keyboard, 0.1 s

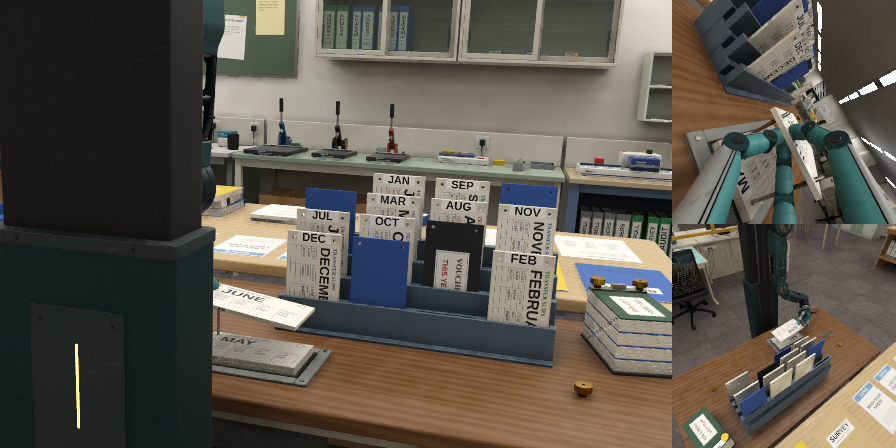R -204 359 1153, 97 6 22, 22 -45 -86, 1, tips 0 -6 150, 13 7 152, -5 3 151. Base. Camera 461, 1 19 98, 100 -4 0

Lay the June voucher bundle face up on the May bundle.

> f11 z17
